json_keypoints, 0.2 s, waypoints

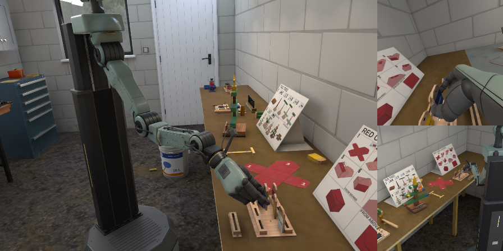R 929 11 109, 57 51 -64, 67 -75 0, 21, tips 20 28 148, 20 83 150, 8 54 76, -13 52 68. Base. Camera 1334 -640 601, -71 63 -32, 68 73 -6
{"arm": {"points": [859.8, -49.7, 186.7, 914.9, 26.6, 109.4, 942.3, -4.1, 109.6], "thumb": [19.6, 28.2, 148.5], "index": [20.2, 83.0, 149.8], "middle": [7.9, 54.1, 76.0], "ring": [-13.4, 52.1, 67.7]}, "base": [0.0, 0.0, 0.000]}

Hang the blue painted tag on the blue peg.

{"arm": {"points": [833.6, -29.3, 210.5, 893.5, 41.6, 133.3, 910.8, 22.3, 133.4], "thumb": [20.5, 41.2, 145.5], "index": [21.9, 71.1, 147.2], "middle": [7.9, 53.9, 76.2], "ring": [-13.4, 52.1, 67.8]}, "base": [-0.2, 0.0, 0.000]}
